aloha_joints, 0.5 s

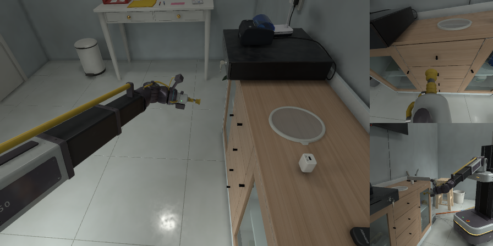R joints -27 76 161 118 -78 -63 92, 850 216 156, 74 -60 -29, -60 -79 10, 40. Torso joints 509. Camera 371 -276 668, 47 57 -67, 75 -66 -4
[-0.468, 1.323, 0.161, 0.118, -1.359, -1.106, 1.597, 1.00, 0.509]

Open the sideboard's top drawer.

[-0.355, 1.200, 0.201, 0.160, -1.717, -1.156, 1.962, 1.00, 0.509]
